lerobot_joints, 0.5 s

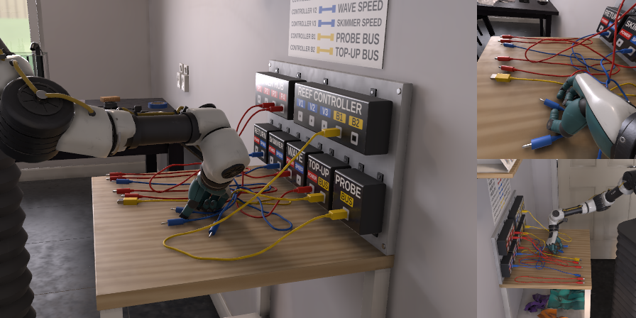R joints 2 47 82 92 -74 -36, 372 -380 -3, -25 41 -87, 85 53 0, 12, tips 17 28 106, 18 67 108, 6 43 75, -10 40 66, -21 39 60. Torso joints 406. Base. Camera -236 -1115 373, 69 67 -26, 70 -72 1
{"j1.pos": 2.4, "j2.pos": 47.5, "j3.pos": 81.6, "j4.pos": 92.2, "j5.pos": -73.5, "j6.pos": -36.4, "grip.pos": 13, "thumb_x.pos": 17.5, "thumb_y.pos": 27.7, "thumb_z.pos": 106.1, "index_x.pos": 17.7, "index_y.pos": 67.0, "index_z.pos": 107.6, "middle_x.pos": 6.2, "middle_y.pos": 43.3, "middle_z.pos": 74.7, "ring_x.pos": -9.7, "ring_y.pos": 40.1, "ring_z.pos": 66.3, "little_x.pos": -21.3, "little_y.pos": 39.3, "little_z.pos": 59.8, "t1.pos": 405.8, "forward.pos": 0.0, "left.pos": 0.0, "turn_left.pos": 0.0}

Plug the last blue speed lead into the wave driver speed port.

{"j1.pos": 1.7, "j2.pos": 47.5, "j3.pos": 82.3, "j4.pos": 92.3, "j5.pos": -73.0, "j6.pos": -36.1, "grip.pos": 4, "thumb_x.pos": 17.4, "thumb_y.pos": 31.7, "thumb_z.pos": 106.2, "index_x.pos": 18.7, "index_y.pos": 58.6, "index_z.pos": 107.7, "middle_x.pos": 6.5, "middle_y.pos": 43.3, "middle_z.pos": 74.4, "ring_x.pos": -9.8, "ring_y.pos": 39.8, "ring_z.pos": 65.8, "little_x.pos": -20.7, "little_y.pos": 39.1, "little_z.pos": 59.1, "t1.pos": 405.7, "forward.pos": 0.0, "left.pos": 0.1, "turn_left.pos": 0.0}
